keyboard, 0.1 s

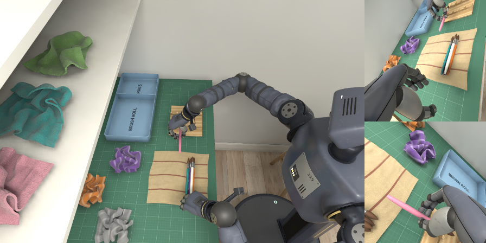R -10 987 711, 17 99 -1, -98 17 5, 7, tips 15 36 124, 24 57 125, 7 58 125, -10 43 56, -22 42 51. L 59 936 346, 0 100 0, 68 0 -74, 45, tips 15 -17 124, 21 -77 126, 4 -77 125, -12 -78 122, -28 -80 109. Base. Camera 1840, 0 78 63, 100 0 0

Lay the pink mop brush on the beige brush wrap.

R> d5 s21 l1 x7
